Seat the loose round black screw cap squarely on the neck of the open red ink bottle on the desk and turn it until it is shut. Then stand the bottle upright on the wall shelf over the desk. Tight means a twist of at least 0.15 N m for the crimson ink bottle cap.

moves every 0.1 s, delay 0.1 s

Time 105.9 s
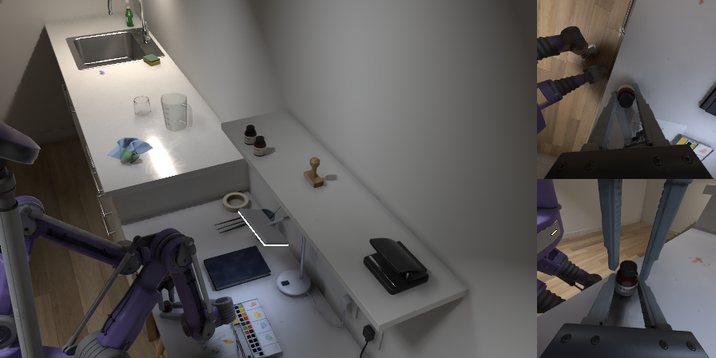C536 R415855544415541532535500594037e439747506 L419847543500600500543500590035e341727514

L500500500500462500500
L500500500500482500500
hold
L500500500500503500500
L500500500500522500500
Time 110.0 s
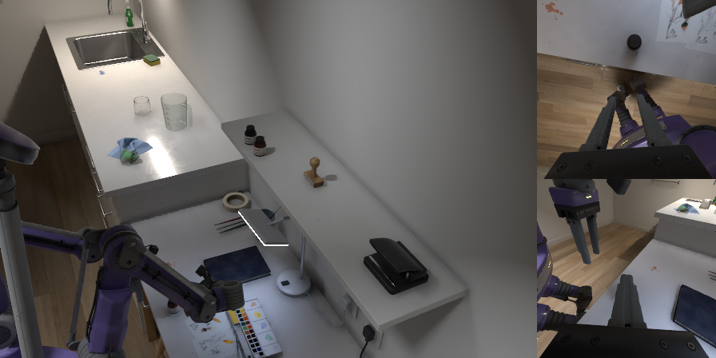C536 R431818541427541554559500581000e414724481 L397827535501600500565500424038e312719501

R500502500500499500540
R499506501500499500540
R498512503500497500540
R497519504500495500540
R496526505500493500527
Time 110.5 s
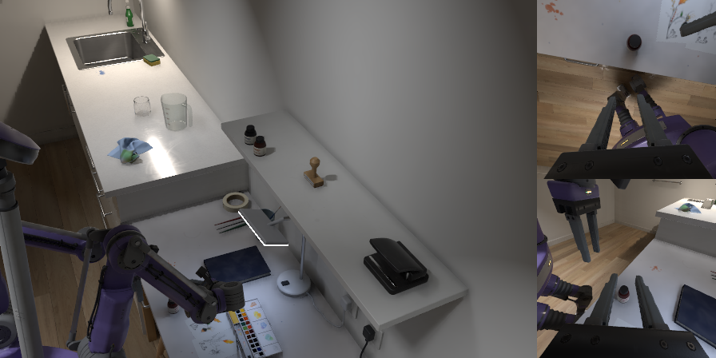C536 R431822541425541552557500582047e419726485 L398827535500600500565500424038e312719502

R495532506500492500500
R493540507500490500500
R492546507500489500500
R489545507500491500500
R485539506500494500500
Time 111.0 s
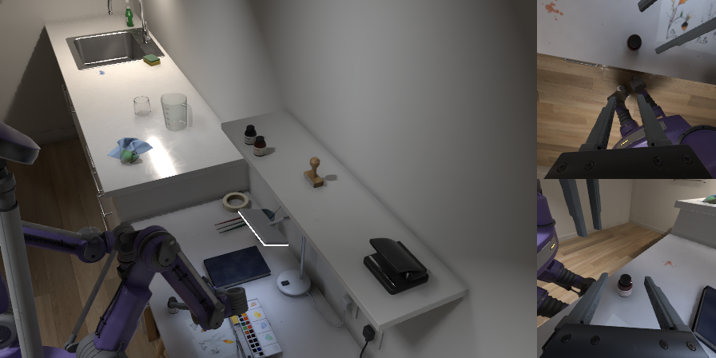C536 R427843545417540538542500591067e436741499 L398827535500600500565500424038e312719501

R484528505
R486518505
R490511504
R493506503
hold
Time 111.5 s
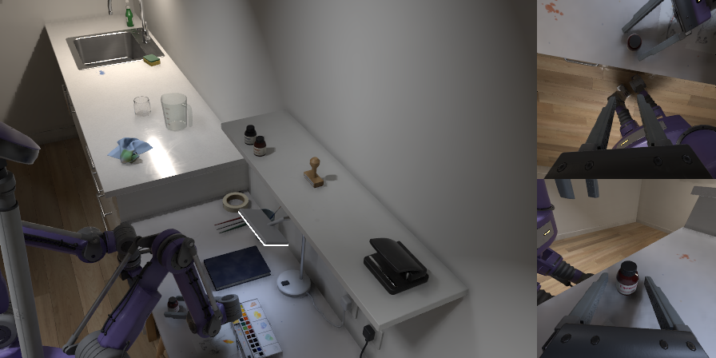C536 R420854548416540535539500592067e439748506 L398827535500600500565500424038e312719502

hold
R500500500500500500460
R500500500500500500460
R500500500500500500460
R500500500500500500460
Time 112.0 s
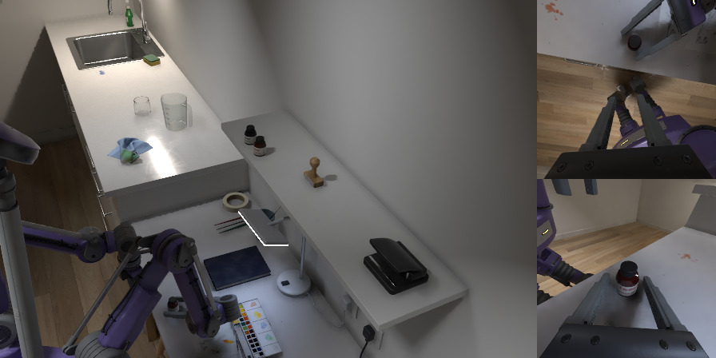C536 R419855548416540535539500592047e439748506 L398827535500600500565500424038e312719502

R500500500500500500461
hold
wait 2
R500492500
R501482500
R505468499500502500500
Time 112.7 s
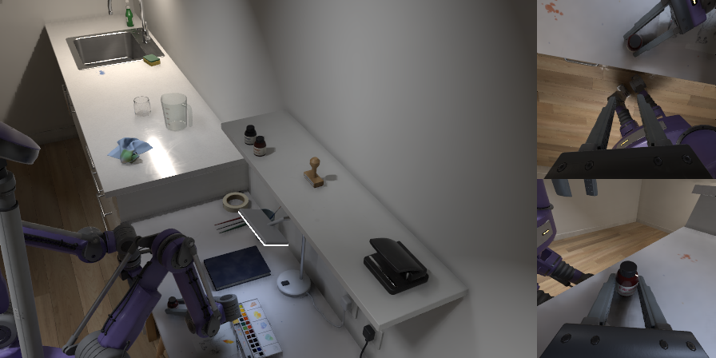C536 R420852548416541535539500592037e437745504 L398827535500600500565500424038e312719502

R509457498500505500500
R515451496500510500500
R521451495500513501500
R527453494500514501500
R530455493501514500500 L500500500
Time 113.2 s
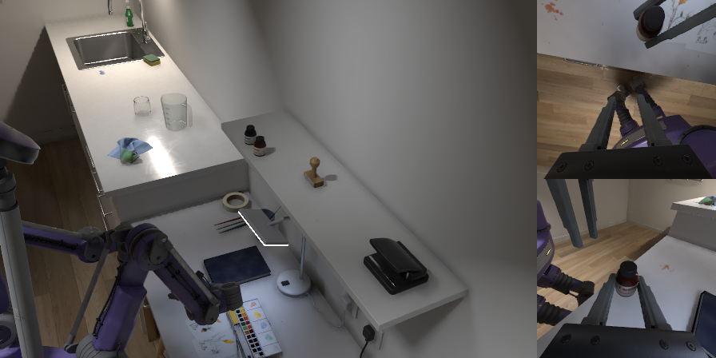C536 R428829546422541547552500585037e421728487 L398827535500600500565500424038e312719502

R531456493501514500500
R531457493500514501500
R531457492500514501500
R531456492501514500500
R530456492501514500500
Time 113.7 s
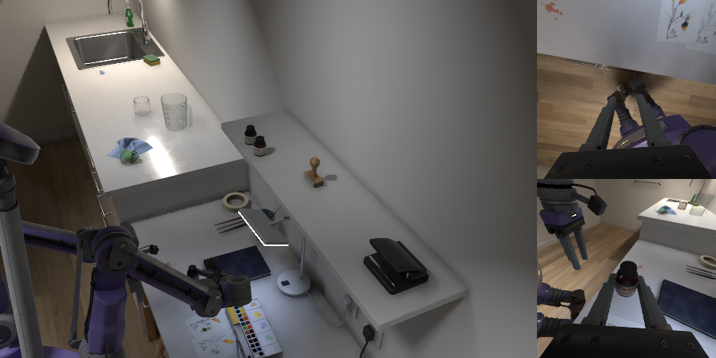C536 R445805542437541566573500569037e405720476 L398827535500600500565500424038e312719502

R530455491500514500500
R529454491500514500500
R528454491501514501500
R528454490501515501500
R527454490501514500500
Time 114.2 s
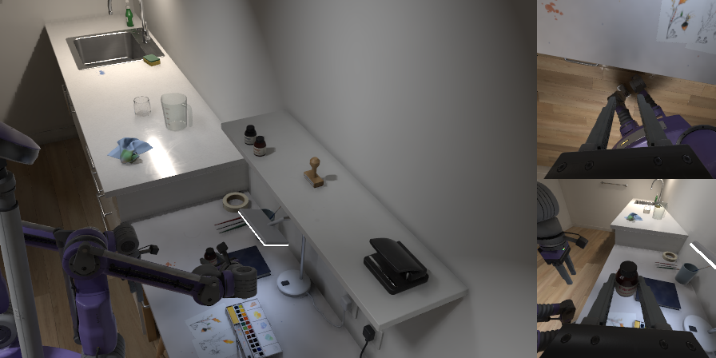C536 R461780536457541580588500547037e391719472 L398827535500600500565500424038e312719502

R526453490500514500500
R525453489500514500500
R524453489501514500500
R524452489501514500500
R524452488501514500500
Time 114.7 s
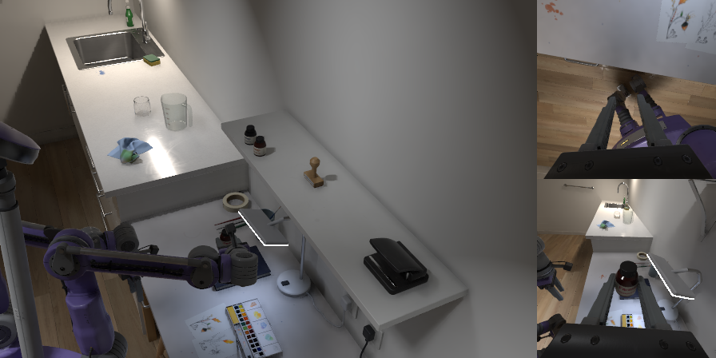C536 R476752529482541589598500520037e383720473 L398827535500600500565500424038e312719502

R523452488500514500500
R522452488500514500500
R522451487501514500500
R523451487501514500500
R524452487501514500500
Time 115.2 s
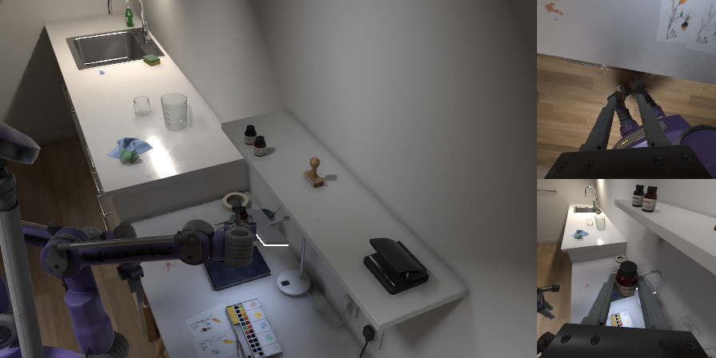C536 R487728523503541591600500497037e384720475 L398827535500600500565500424038e312719502

R528455488501514500500
R534459490500515500500
R544469494500514500500
R551480498501513499500
R554491502501508499500
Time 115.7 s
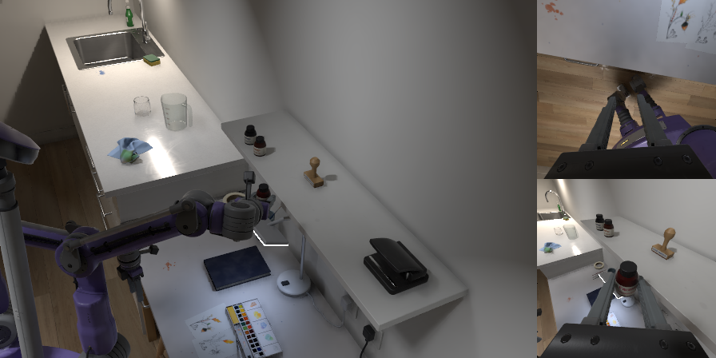C536 R505707517526541587596500471037e398719473 L397827535500600500565500424038e312719502

R552498504
R546504504
R539506504
R526508503
R515509502
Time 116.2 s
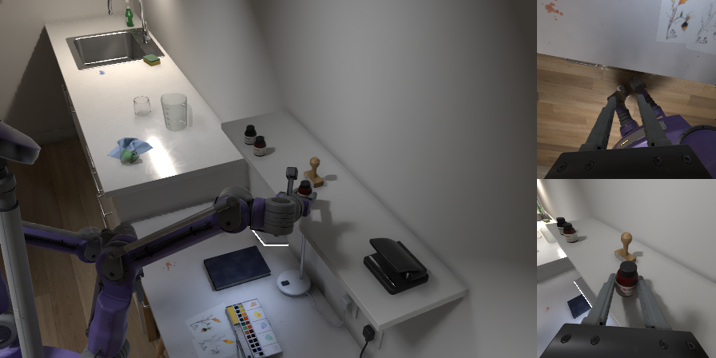C536 R530708519530541586594500467037e419723470 L398827535500600500565500424038e312719501

R507507501
R502505500
hold
R500501500
hold
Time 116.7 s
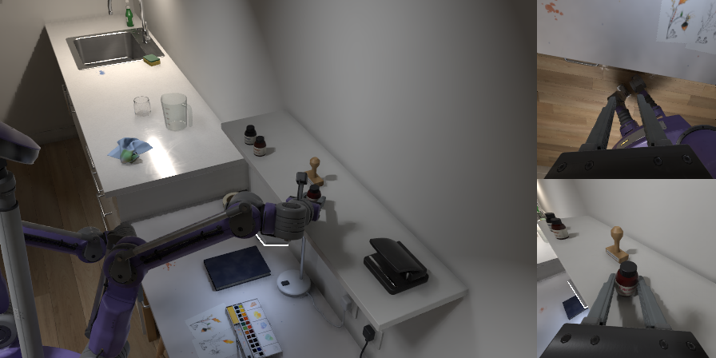C536 R533711519531541586594500467037e420723470 L398827535500600500565500424038e312719502

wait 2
R500502500
R500504500
R499505500
R499506500
R500506500
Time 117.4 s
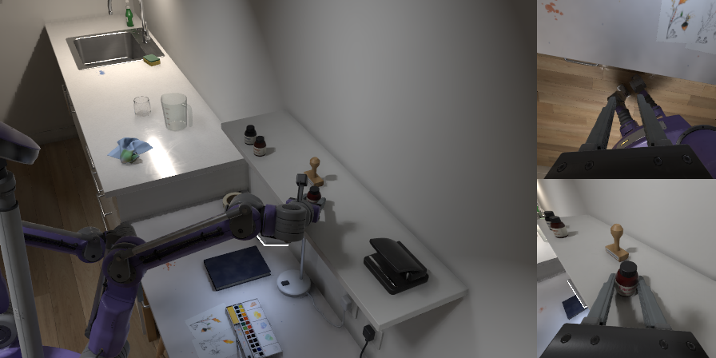C536 R533712519531540586594500467037e418722470 L398827535500600500565500424038e312719502

R500500500
hold
hold
hold
hold
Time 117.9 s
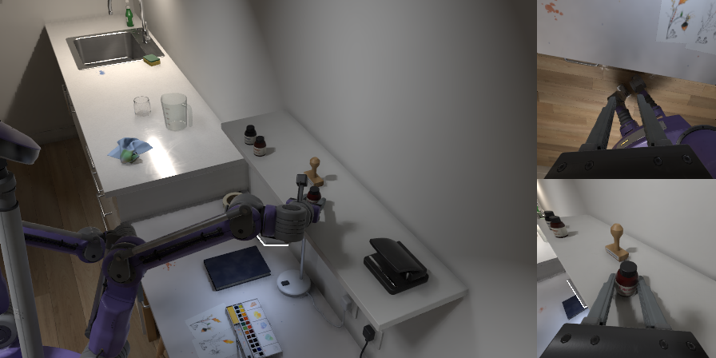C536 R533712519531540586594500467037e419723470 L398827535500600500565500424038e312719501

hold
R501500500500500500525
hold
R500500500
hold
hold
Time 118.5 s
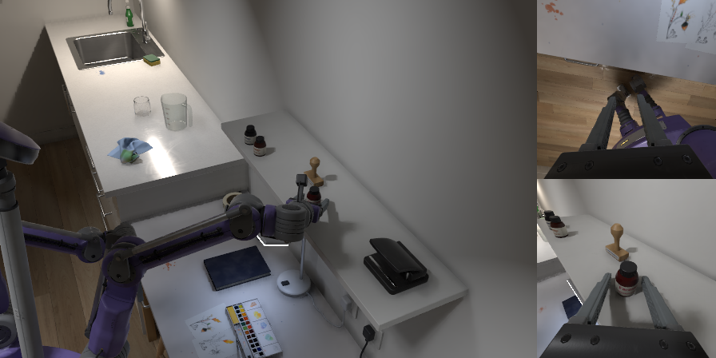C536 R533712519531541586594500467062e419723470 L398827535500600500565500424038e312719501

hold
R499499497
R497498491
R493496480
R489494469
R488493464
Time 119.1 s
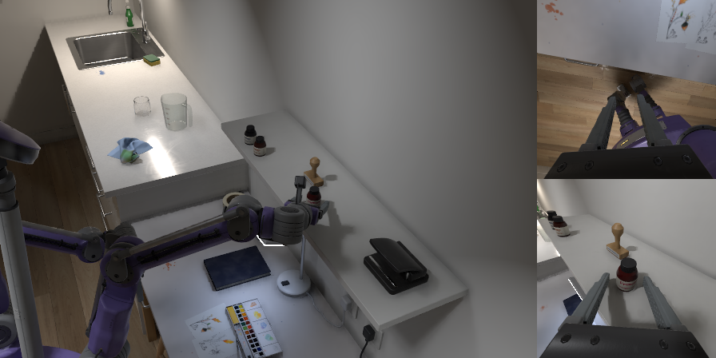C536 R531711513531541586594500467062e417722469 L398827535500600500565500424038e312719502

R489493466
R491495473
R494496481
R496497488
R497498492
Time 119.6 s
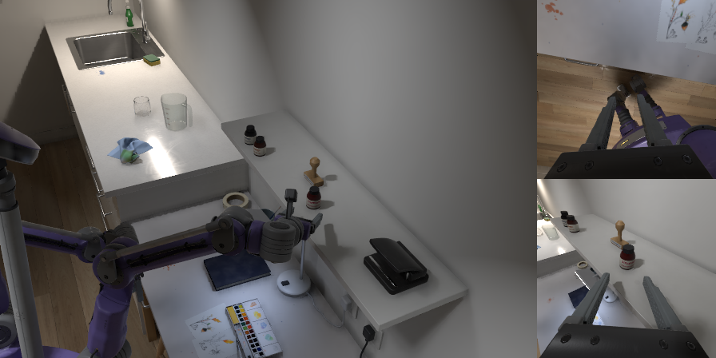C536 R526708499531541586594500466062e415721467 L398827535500600500565500424038e312719501

R498500496
R500500498
hold
R500500500
hold
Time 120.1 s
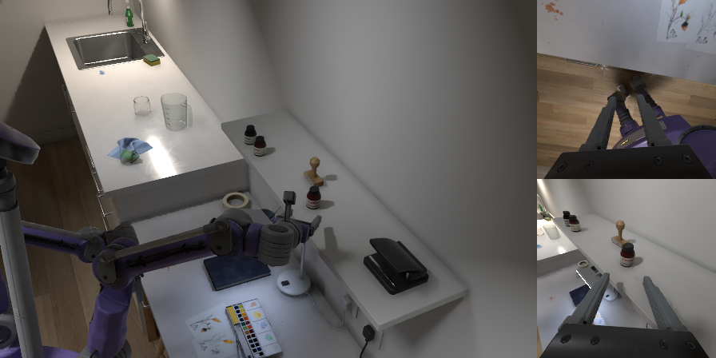C536 R525708497531541586594500467062e415721467 L398827535500600500565500424038e312719501

hold
hold
hold
hold
hold
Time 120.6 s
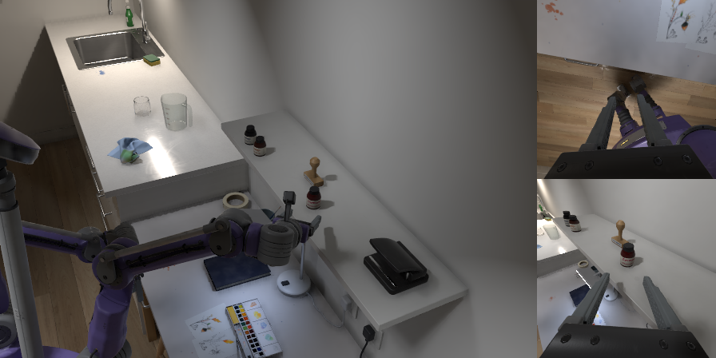C536 R525708497531541586594500467062e415721467 L398827535500600500565500424038e312719501

hold
hold
hold
hold
hold
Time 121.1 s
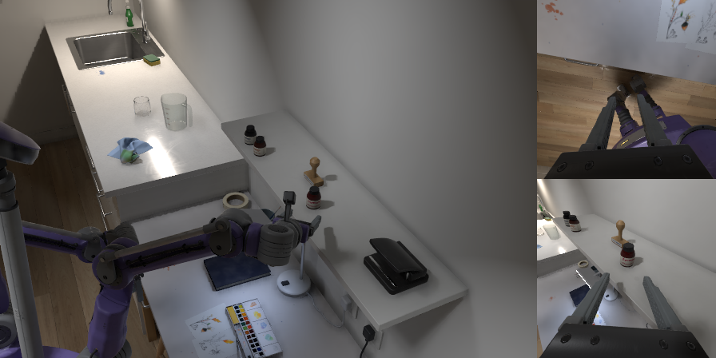C536 R525708497531541586594500467062e415721467 L398827535500600500565500424038e312719501

done
